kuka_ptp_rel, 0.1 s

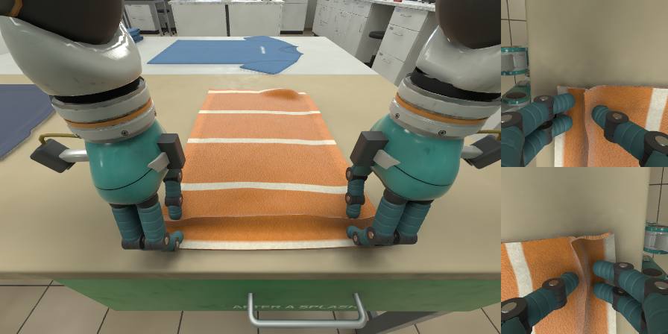R joints 83 55 -95 122 73 -67 -93, 335 -145 210, 0 0 -100, -100 -1 0, 13, tips 0 -14 146, 12 16 146, -12 15 146. L joints 85 48 -96 120 -106 67 93, 331 105 210, 0 -1 -100, 100 0 0, 17, tips 0 16 145, 12 -17 146, -12 -19 146. Torso joints 485. Base. Head 0 43. Camera 190 0 438, 73 0 -68, 0 -100 0

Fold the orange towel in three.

R: PTP_REL {A1 0.03, A2 0.05, A3 0.03, A4 -0.14, A5 0.11, A6 0.03, A7 -0.20}
R: GRIP(0.0)
R: SET_thumb({thumb_x 0.0, thumb_y 1.6, thumb_z 0.2})
R: SET_index({index_x 0.0, index_y -0.9, index_z 0.2})
R: SET_middle({middle_x 0.0, middle_y -1.1, middle_z 0.0})
L: PTP_REL {A1 0.01, A2 0.00, A3 0.02, A4 -0.09, A5 0.06, A6 -0.01, A7 -0.10}
L: GRIP(9.1)
L: SET_thumb({thumb_x 0.0, thumb_y -1.4, thumb_z 0.0})
L: SET_index({index_x 0.0, index_y 1.0, index_z -0.4})
L: SET_middle({middle_x 0.0, middle_y 1.8, middle_z 0.0})
